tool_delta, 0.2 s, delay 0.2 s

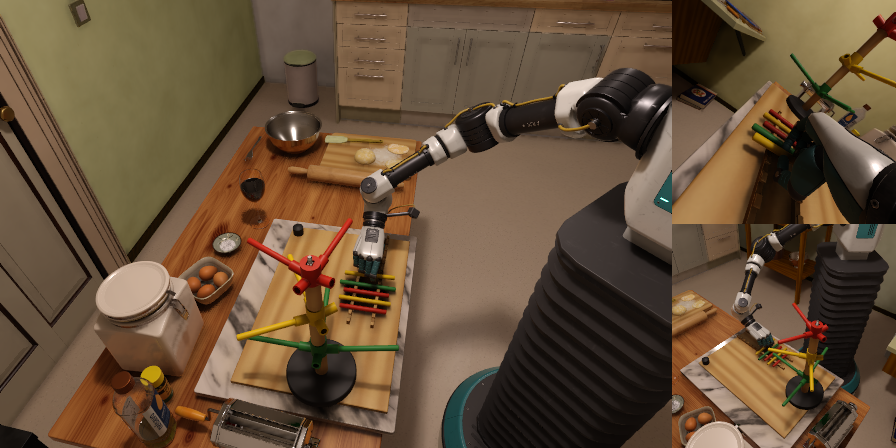R 72 918 757, -7 94 -33, -19 -34 -92, 0, tips 18 35 105, 19 56 108, 7 43 68, -10 40 60, -21 40 55. Base. Camera 1712, -2 69 73, 100 3 0

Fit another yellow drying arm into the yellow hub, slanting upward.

R501502497500500500500t501507498i501493497m500501496r500501497l500501497 B500500500
